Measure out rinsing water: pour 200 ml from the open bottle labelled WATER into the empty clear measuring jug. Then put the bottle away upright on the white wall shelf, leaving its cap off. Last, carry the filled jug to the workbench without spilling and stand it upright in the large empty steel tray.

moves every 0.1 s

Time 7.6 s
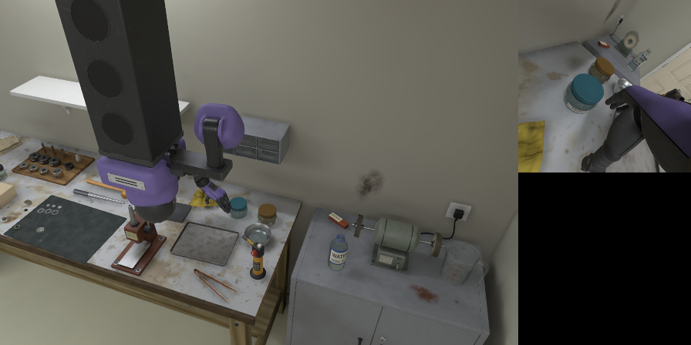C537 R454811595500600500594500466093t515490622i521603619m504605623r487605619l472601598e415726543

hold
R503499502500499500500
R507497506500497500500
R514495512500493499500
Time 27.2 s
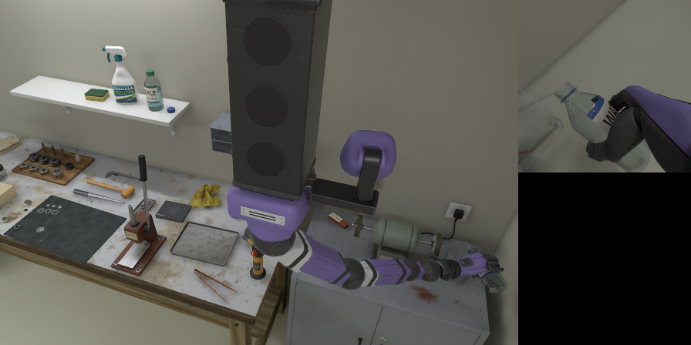C537 R706783482579561506560421510056t517510623i521582623m504580623r487581619l472592603e572753451

R500496502493500499500
R500496502493500499500
R500496501494500499500
R500497501495500500500
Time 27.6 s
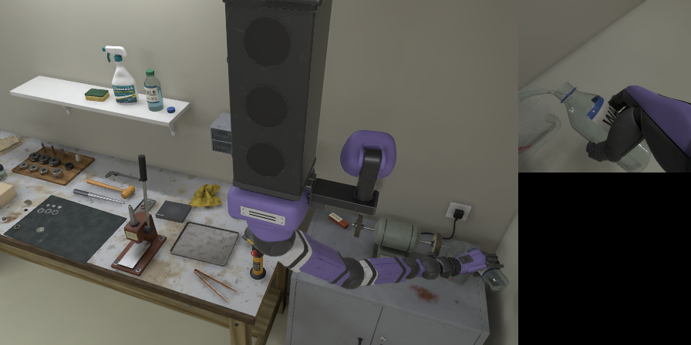C537 R706782482580560500559421517056t517510623i521582623m504580623r487581619l472592603e572753452

R500498501
hold
R500499500
hold
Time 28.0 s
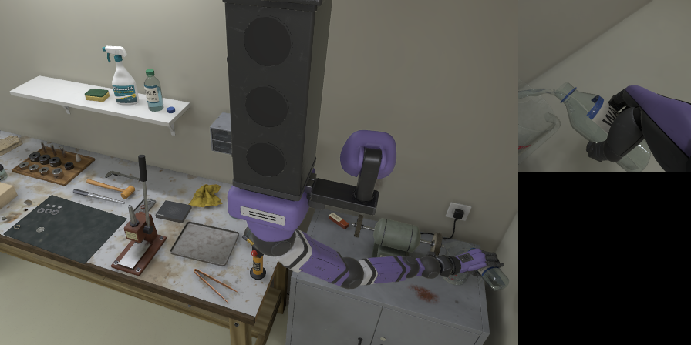C537 R706781482580560498559422520056t517510623i521582623m504580623r487581619l472592603e572753452

hold
hold
hold
hold
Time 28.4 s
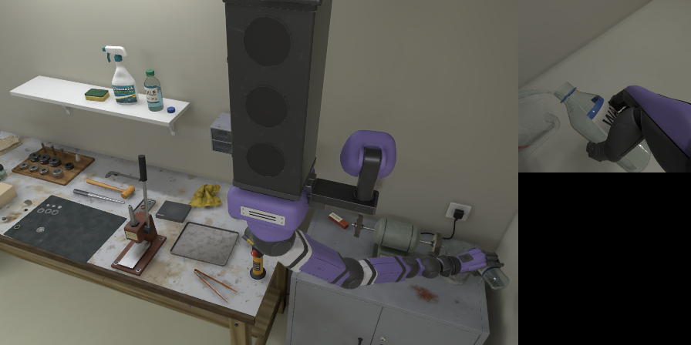C537 R706781482580560498559422520056t517510623i521582623m504580623r487581619l472592603e572753452

hold
hold
hold
hold
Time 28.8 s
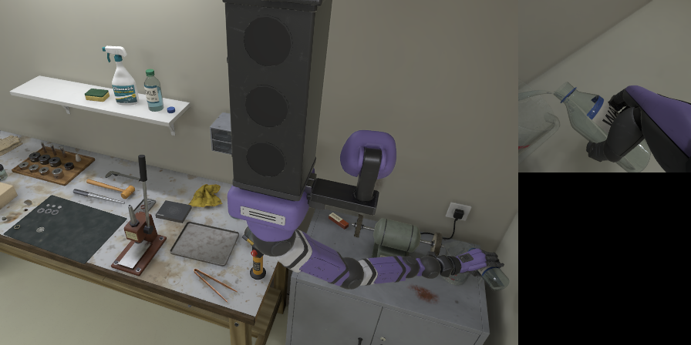C537 R706781482580560498559422520056t517510623i521582623m504580623r487581619l472592603e572753452

hold
hold
hold
hold
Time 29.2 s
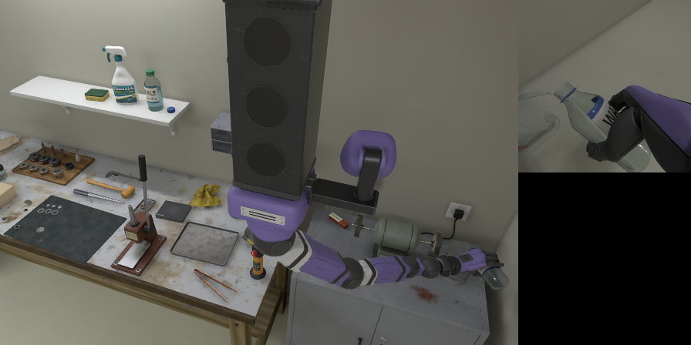C537 R706781482580560498559422520056t517510623i521582623m504580623r487581619l472592603e572753452

hold
hold
hold
hold
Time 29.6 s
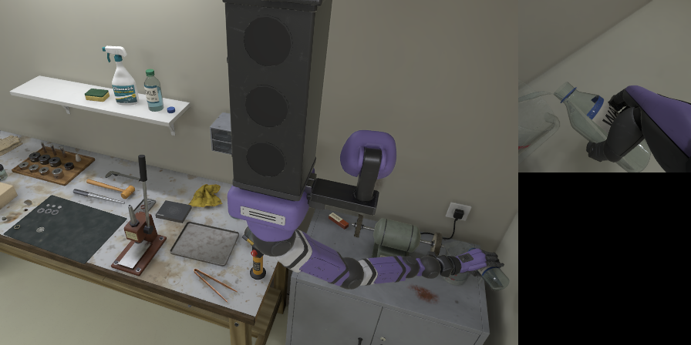C537 R706781482580560498559422520056t517510623i521582623m504580623r487581619l472592603e572753452

R500501500503500500500
R500503499507500500500
R501504498511500500500
R501502497515500501500
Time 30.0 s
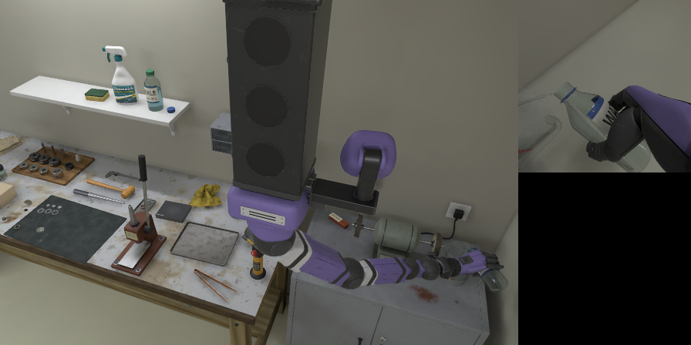C537 R706782482580560504559420512056t517510623i521582623m504580623r487581619l472592603e572753452

R501500497518500502500
R500498498519500502500
R500495500519500502500
R500493501518500502500
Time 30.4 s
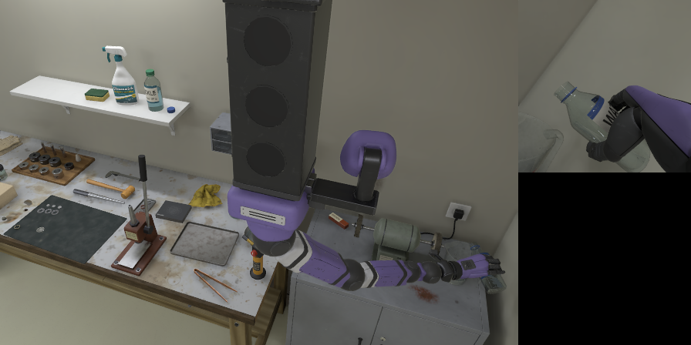C537 R706782482578559521562422490056t517510623i521582623m504580623r487581619l472592603e572753450

R500492502518500502500
R499491502519500502500
R498489497519500502500
R495486491518499502500
